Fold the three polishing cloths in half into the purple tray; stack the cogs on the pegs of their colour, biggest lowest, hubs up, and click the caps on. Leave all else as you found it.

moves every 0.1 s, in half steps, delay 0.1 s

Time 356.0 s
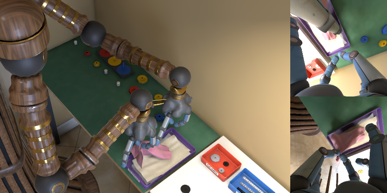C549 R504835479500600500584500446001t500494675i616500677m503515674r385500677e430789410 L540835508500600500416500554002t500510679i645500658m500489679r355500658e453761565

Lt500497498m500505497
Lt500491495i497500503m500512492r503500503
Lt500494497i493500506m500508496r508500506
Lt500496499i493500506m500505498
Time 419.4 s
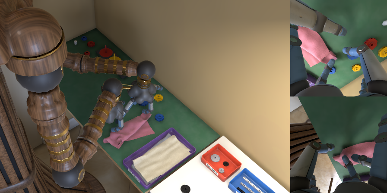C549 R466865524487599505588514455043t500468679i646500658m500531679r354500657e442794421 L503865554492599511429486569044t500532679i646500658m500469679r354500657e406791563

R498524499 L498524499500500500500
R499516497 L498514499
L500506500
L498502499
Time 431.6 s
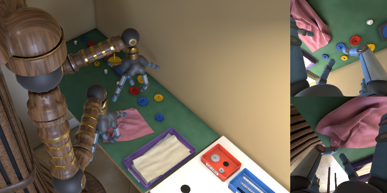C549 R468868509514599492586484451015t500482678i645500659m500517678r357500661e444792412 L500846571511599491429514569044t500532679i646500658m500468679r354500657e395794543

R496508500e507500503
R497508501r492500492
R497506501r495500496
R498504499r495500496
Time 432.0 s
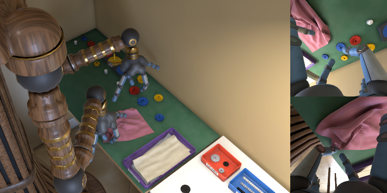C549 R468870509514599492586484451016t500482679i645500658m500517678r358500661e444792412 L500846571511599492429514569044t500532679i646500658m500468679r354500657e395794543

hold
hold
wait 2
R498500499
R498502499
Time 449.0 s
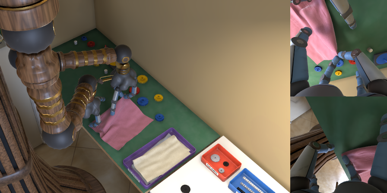C549 R439872537488599506586513451043t500468679i645500658m500531678r355500659e436759438 L484856564501600502410500545000t500512675i615500677m500493673r384500677e390758525

R485500517 L489500513
R488502516 L490500511
R489502515m501500501 L489500510
R487500514 L488500512
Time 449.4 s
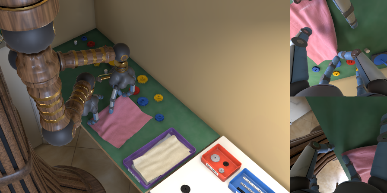C549 R437872540488599507586514451043t500468679i645500658m501531678r355500659e436759441 L482857567502600502410500545000t500512675i615500677m500493673r384500677e390758523

R486500515 L489500513
R485502517 L489500513
R485502517 L489500513
R487504514 L490500511
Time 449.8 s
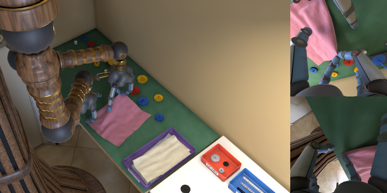C549 R435871542488599506586513451044t500468679i645500658m500532679r355500659e435759444 L481857569501600502410500545000t500512675i615500677m500493673r384500677e390758523

R489502513 L493500510
R489502510m502497499 L494500508
R492504507 L495500506
hold
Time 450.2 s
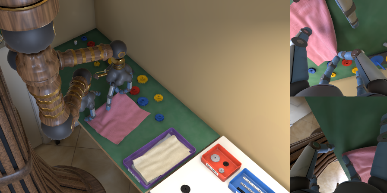C549 R433871545489599506586513451045t500468679i645500658m500533679r355500659e434759446 L479857572501600503410500545000t500512675i615500677m500493673r384500677e390758523

L498498499
hold
hold
R498502499501500503500 L495502502498500499500
R498502499503500504500 L490504506497502496500
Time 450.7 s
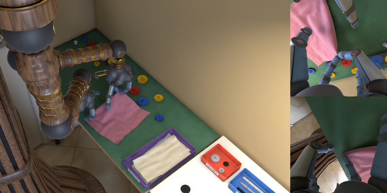C549 R432872546488599507586514451044t500468679i645500658m500531679r355500659e434759447 L479857573501600502410500545000t500512675i615500677m500493673r384500677e390758523

R498500499504500506500 L489506510496502494500
R498500499504500506500 L488510512495500491500
R500502500505500507500 L489512510494500490500
R498500499505500507500 L492514507494500488500
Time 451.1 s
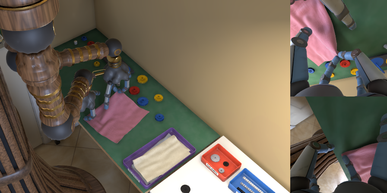C549 R432871546485598509585517451043t500468679i645500658m500531678r355500659e435759446 L476860575507600499411507545000t500512675i615500677m500493673r384500677e389757522

R498500499505500509500m501500501 L497516505494500488500
R500500500505500509500 L502518501494500488500
R501500498504500506500 L505516498497500492500
R498502499503500504500m500501501 L507514495500498496500
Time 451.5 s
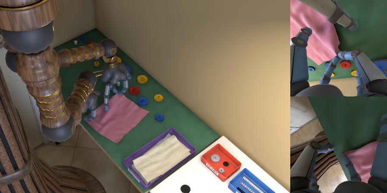C549 R432871546480597511584523452043t500468679i645500658m501530678r355500659e435759444 L477864576515599494412516545000t500512675i615500677m500493673r384500677e389757521

R498502499 L511512492
L512512488
Rm500501501 L512512488e509500509
Rm500502501 L511510485e508500506
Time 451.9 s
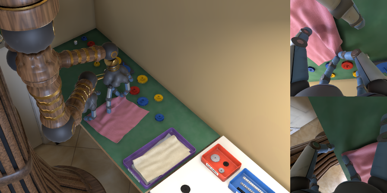C549 R432871546479597512584524452043t500468679i645500658m500531679r355500659e435759444 L479866574516599495412517544000t500512675i615500677m500493673r384500677e389758523

L511506487e505502509
L511506487e503502508
L509504491
Rm501502501 L505500494
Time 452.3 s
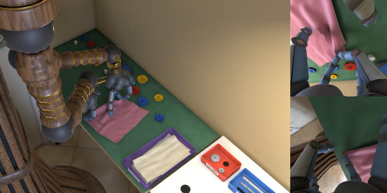C549 R432871546479597512584524452043t500468679i645500658m500531679r355500659e435759444 L482869571516599495412517544000t500512675i615500677m500493673r384500677e390758524

hold
L499500497
Rm501503502
hold
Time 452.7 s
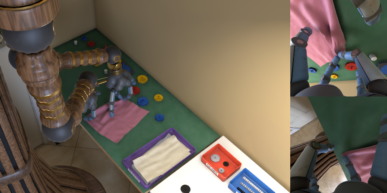C549 R432871546479597512584524452043t500468679i645500658m500531679r355500659e435759444 L483869571516599495412517544000t500512675i615500677m500493673r384500677e390758524

Li501500500
Lt500500499i508500496m500500499r492500496
Lt500511502i520500489m500486503r481500490
Lt500519503i522500486m500476505r477500486
Lt500517503i520500486m500478505r480500485
Li513500490m500486503r489500491
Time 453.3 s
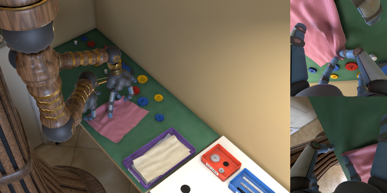C549 R432871546479597512584524452043t500468679i645500658m500531679r355500659e435759444 L483869571516599495412517544020t500522677i632500668m500482676r366500668e390758524

Li507500495r491500493
Li504500497
Rm500504501 Lr496500496
hold
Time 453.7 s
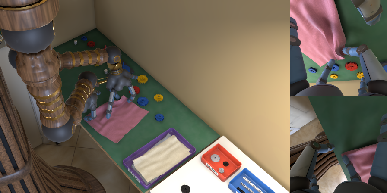C549 R432871546479597512584524452043t500468679i645500658m500531679r355500659e435759444 L483869571516599495412517544043t500531679i645500658m500468679r356500660e390758524

L499496497498502499500
L499494497
L498494499501502498500
L498494499501502498500
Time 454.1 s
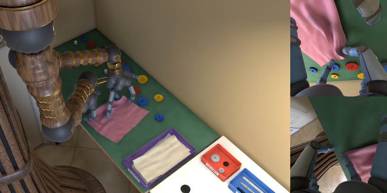C549 R432871546479597512584524452044t500468679i645500658m500532678r355500659e435759444 L483868571516598494412517545043t500531679i646500658m500468679r354500658e390758524

L500492500499502497500
Rm501503502 L500490500499504497500
L499490497499504497500
L499490497499504497500
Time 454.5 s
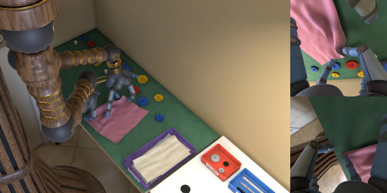C549 R432871546479597512584524452044t500468679i645500658m500532678r355500659e435759444 L483867571518598493414519547043t500531679i646500658m500468679r354500658e390758523

L499490497499504497500
L499490497499504497500
L499490497499504497500
Rm500504502 L499492497498504499500
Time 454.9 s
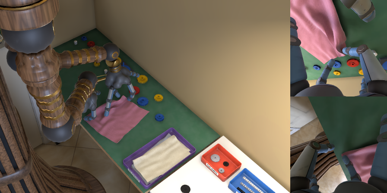C549 R432871546479597512584524452044t500468679i645500658m500532679r355500659e435759444 L483865571519598492415521549043t500531679i646500658m500468679r354500658e389757522

L499492497498504499500
L500494500499502497500
L498494499
Rm501504503 L498496499
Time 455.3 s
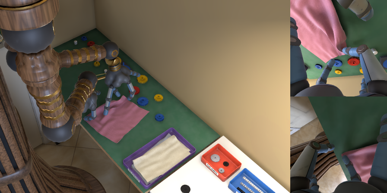C549 R432871546479597512584524452044t500468679i645500658m500532679r355500659e435759444 L483863570521597490417523551043t500531679i646500658m500468679r354500658e389757522

L499498497500502500500
hold
hold
L500504500
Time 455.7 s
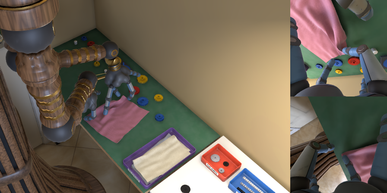C549 R432871546479597512584524452043t500468679i645500658m500531679r355500659e435759444 L483863570521597490418523552043t500531679i646500658m500468679r354500658e389757522

L502510501500498500500
Rm501505502 L503516499
L504518497
Rm501505501 L504518497
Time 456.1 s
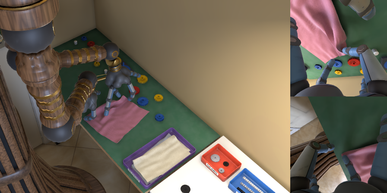C549 R432871546479597512584524452043t500468679i645500658m500531679r355500659e435759444 L484866570521597490417523551043t500531679i646500658m500468679r354500658e389758523

L504516500
L503512499
L501506498
L501502498502498501500
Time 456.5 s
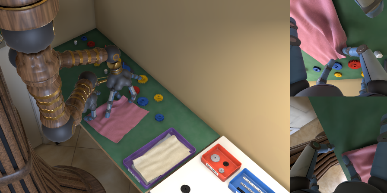C549 R432871546479597512584524452044t500468679i645500658m500532679r355500659e435759444 L485869570521597490417523551043t500531679i646500658m500468679r354500658e390758527

hold
L498498499
hold
hold
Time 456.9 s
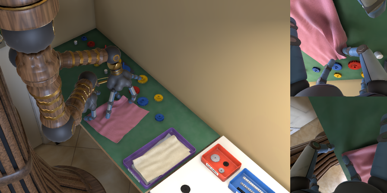C549 R432871546479597512584524452044t500468679i645500658m500532679r355500659e435759444 L485870570520597491417522550043t500531679i646500658m500468679r354500658e390758527

hold
L499502497
hold
Rm501504503
L500500500
hold
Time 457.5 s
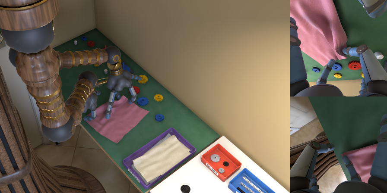C549 R432871546479597512584524452044t500468679i645500658m500532679r355500659e435759444 L485870570520597491417522550043t500531679i646500658m500468679r354500658e390758527

hold
L498500499
L494502504
Rm501505502 L491502509
L489500513
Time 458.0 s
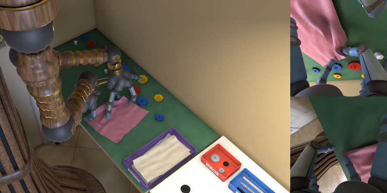C549 R432871546479597512584524452044t500468679i645500658m500531679r355500659e435759444 L485871571520598491417522551043t500531679i646500658m500468679r354500658e390758528

L490502515
L491502514
L489502513t500502501
Rm501505501 L489502513
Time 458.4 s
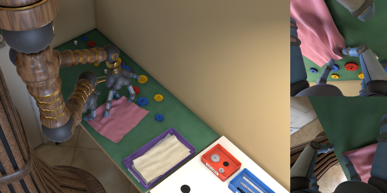C549 R432871546479597512584524452044t500468679i645500658m500532679r355500659e435759444 L483871574520597491417522550042t500530678i646500658m500468679r354500658e390758528

L489504513
L489504515t500505502
Rm500505502 L489504515
L490502515t500508503
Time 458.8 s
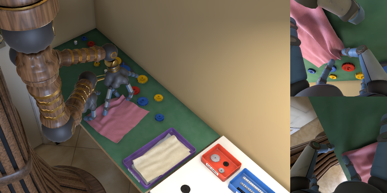C549 R432871546479597512584524452044t500468679i645500658m500532678r355500659e435759444 L481872577520597491417522550039t500527677i646500658m500468679r354500658e390759529

L490504515t500509504
L488504516t500510504
L488504516t500512505
L488504516t500513505
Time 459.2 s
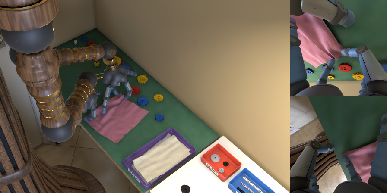C549 R432871546479597512584524452044t500468679i645500658m500532678r355500659e435759444 L479872580520598491417522550038t500526676i646500658m500468679r354500658e390759530

L488504516t500514506
Rm500504503 L490506517t500515506
L489506519t500517507
L488504521t500518507
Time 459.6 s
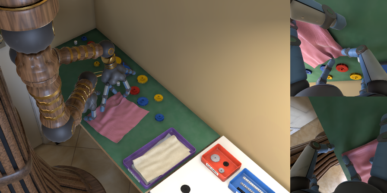C549 R432871546479597512584524452044t500468679i645500658m500532678r355500659e435759444 L477872583520597490417522550038t500526676i646500658m500468679r354500658e390759530

L488504521t500519507
Rm500505502 L490506515t500520507
Lt500519506
Lt500520507
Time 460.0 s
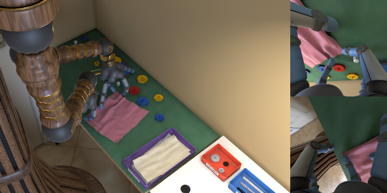C549 R432871546479597512584524452043t500468679i645500658m500531679r355500659e435759444 L476872585520598491416522550040t500528677i646500658m500468679r354500658e390759531

hold
R499502497t500498500m500508502 L496506503t500523507m500498500
R503494495 L497496501t500524507
R509482491t500498500m500508502 L499486497t500525506m500497500
R517474484497496496500t500495500m500510501 L505478485505500504500t500523504m500495500
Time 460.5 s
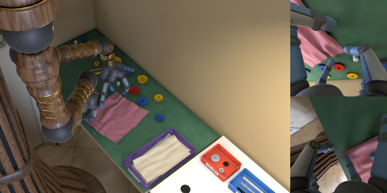C549 R433870545479597512584524452050t500466679i645500658m500537680r355500659e435759443 L476870586520598491416522550052t500539681i646500658m500467679r354500658e390759531

R523470480495492491500t500498500m500500499 L511472477511500510500t500513501m500497500
R532476475495490491500t500493500m500502498 L517474470512500512500t500497497m500493500
R539486470497488492500t500493500m500503498 L518482471509498513500t500490496m500493500
R543494470500488491500m500504499 L518490471507498512500t500490496
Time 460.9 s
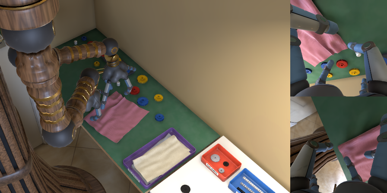C549 R439864541483598508588519457060t500461679i645500658m500540679r355500659e436759439 L478865581512599497415512551071t500552682i646500658m500461679r354500658e389758528

R544498472500488491500 L517496473506498512500t500494498
R546500473497486492500 L516498472506500512500
R546500473497488492500 L517498473506500510500
R541498475500490491500 L516498472506500510500
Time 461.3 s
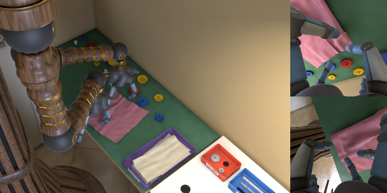C549 R449864535488599507593513465068t500456679i645500658m500544679r355500659e437759434 L482864576504600502414503550068t500544679i646500658m500457679r354500658e390759532

R535498477499490493500e510500483 L513496477505500509500
R527500480500492496500e510500489 L509498482504500506500
R517500488500494496500 L505498489503500504500
R510500494 L501498494
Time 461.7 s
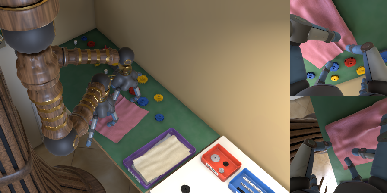C549 R458864530493600506596509473068t500456679i645500658m500544679r355500659e439760431 L485864571497600507414494550068t500544679i646500658m500457679r354500658e392759538

hold
hold
L498500499
hold
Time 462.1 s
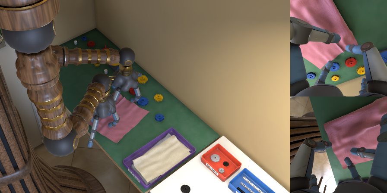C549 R458864530494600505596508473068t500456679i645500658m500544679r355500659e439759431 L485864571497600507414494550068t500544679i646500658m500457679r354500658e393759539

hold
R498504499498502499500t500505500m500495500r499500499 L500502496498498499500t500495500m500504500
R496508498497504496500 L502506492499496497500
R496512498496508494500t500505500m500495500 L503510488497494496500t500495500m500504500
R496514498496510494500t500505500m500495500 L503514484498492495500t500495500m500504500
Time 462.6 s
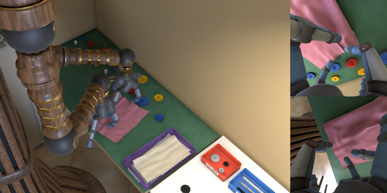C549 R458865530495600504595506471059t500461679i645500658m500540679r356500659e439759431 L486865570498600506412495548060t500540679i646500658m500460679r354500658e393759539

R494516499496510494500t500501500m500499500 L504516487498492495500t500495500m500504500
R495516497494508495500t500505498i498500502m500493498r499500499 L502516486498494495500t500499500m500501500
R496516498497506496500t500501500i501500500m500498500r498500498 L502514492498496495500t500496498i497500502m500508497r503500502
R498516499t500503499i500500501m500496499r498500498 L499514493t500499500i500500499m500501500r499500500
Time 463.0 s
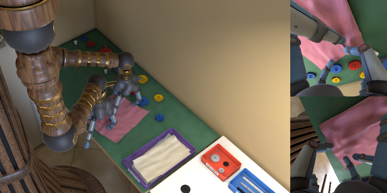C549 R458869530499600500593501464050t500465678i645500658m500535678r357500660e438760434 L487869567501600504410499543053t500536679i646500658m500463679r354500658e393759539

R498512499t500507498i496500504m500491497r501500501 L500512496t500495499i498500502m500507498r502500502
R498506499500500500500t500500501i500500499m500500501r496500496 L500508496t500492497i495500504m500511496r505500504
R499502497i502500498r496500496 Lt500502501i501500499m500499501r499500499
Rm500505502
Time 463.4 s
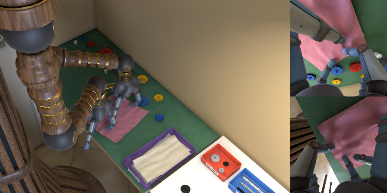C549 R457872530500600500593500463043t500468678i643500660m500531678r357500660e438759436 L487871566501600504410500543036t500528676i642500661m500473675r358500661e393759540

Rt500498500r496500496 Lt500508503
R498500499 Lt500505502
Lt500501501
Rr497500497 Lt500499500i501500500
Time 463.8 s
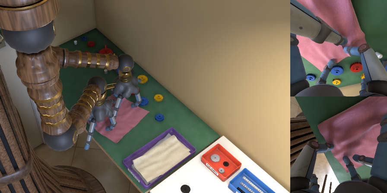C549 R458872529500600501593500463050t500465679i646500657m500534679r357500660e438759436 L487872566502600504410500543051t500537680i645500657m500466678r354500657e393759540

L498500499t500498499
R499502497
L498502499
R500504500r497500497
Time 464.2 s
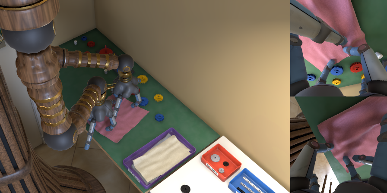C549 R458872529500600500593500463050t500465679i646500657m500535679r358500661e438759436 L487872566502600504410500543049t500535679i647500657m500466678r354500657e393759540

R500504500 L498502499
R499504497
R499506497r497500497 L498502499
hold
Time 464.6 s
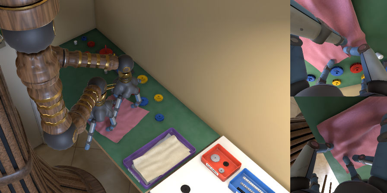C549 R458873530500600501593500463050t500465679i646500657m500534679r359500662e438759436 L487873566502600504410500543049t500535679i646500657m500466678r354500657e394759541

Rr497500497 L501502498
Rr497500497
Rr494500494 L498504499m501499501
Rr493500494
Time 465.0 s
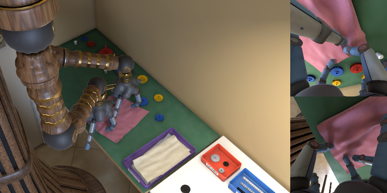C549 R458873530500600501593500463050t500465678i646500657m500535678r361500663e437759437 L487873566501600504410500543049t500535679i646500657m500466678r354500657e394759542

Rt500500501
Rr496500497 Lm501498501
Rr497500497
Rt500502500m500498500 Lt500498501m501501501
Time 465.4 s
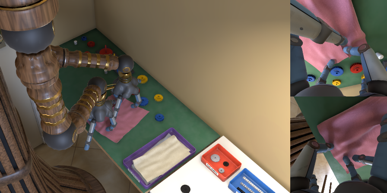C549 R458873530500600501593501463049t500466679i646500657m500535679r355500659e438759437 L487873566502600504410500543049t500535679i646500657m500466678r354500657e394759541

R499504497t500503499i499500501m500496499r499500499 Lt500497499i499500501m500504499r501500501
Rt500508497i494500505m500489496r505500504 Lt500492497i496500503m500511496r505500505
Rt500513495i493500506m500483493r507500506 Lt500487494i492500507m500518492r508500506
Rt500512495i492500506m500485493r508500506 Li492500506r508500506
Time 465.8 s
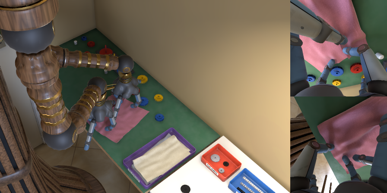C549 R457873530499600501593501463039t500470677i643500660m500528676r357500660e438760437 L487873566501600504410500543040t500531677i643500660m500471677r356500659e394759541

R499502497t500508497i492500506m500490496r508500506 Li492500506m500510496r508500506
R498502499t500504499i492500506r508500506 Lt500497500i492500506r508500506
R498502499i492500505m500498500r508500505 L498500499t500498500i492500505m500503500r508500505
R498502499t500500501i492500505m500501502r508500505 L498504499t500498500i492500505r508500505
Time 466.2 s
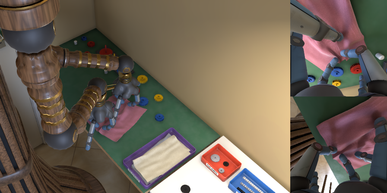C549 R458874529500600500593500463015t500481674i634500667m500516671r366500667e437760437 L487873566502600504410500543017t500521674i634500667m500485671r367500668e394759541

R498504499t500497502i492500505m500504503r508500505 L498506499t500500501i492500505m500499502r508500505
Rt500496503i492500505m500506504r508500505 L501506498t500502502i492500505m500496503r508500505
R501506498t500495504i492500504m500506504r507500504 Lt500504503i492500505m500494504r509500505
Rt500494504i499500500m500506503r501500500 Lt500504503i496500502m500494503r505500502
